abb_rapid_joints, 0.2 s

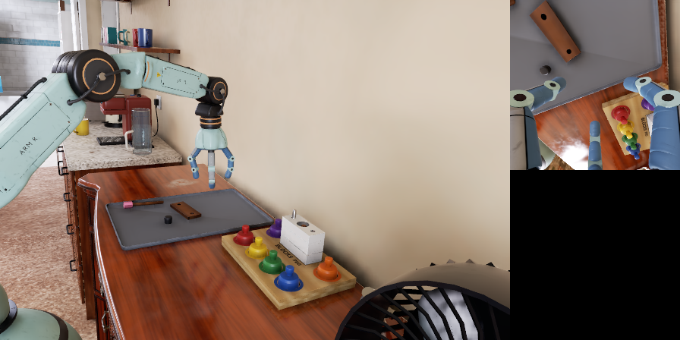R joints 101 43 60 4 75 74, -120 -628 1115, -3 -4 -100, -100 -7 4, 89, tips 0 -53 147, 46 26 146, -45 26 147. Torso joints 308. Base. Camera -712 266 1480, 43 -85 -30, -88 -47 6
MoveAbsJ [100.7,43.5,60.4,3.9,74.7,74.5], vmax, fine, tool0;
g_MoveTo 89.5;
Set_thumb [0.0,-53.0,146.6];
Set_index [45.8,26.5,146.3];
Set_middle [-45.3,26.3,146.6];
Set_torso [308.1];
Set_base [0.0,0.0,0.0];

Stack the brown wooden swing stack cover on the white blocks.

MoveAbsJ [95.5,44.4,58.0,4.6,76.6,78.1], vmax, fine, tool0;
g_MoveTo 89.9;
Set_thumb [0.0,-53.1,146.6];
Set_index [46.1,26.7,146.3];
Set_middle [-45.4,26.8,146.5];
Set_base [0.1,0.0,0.0];
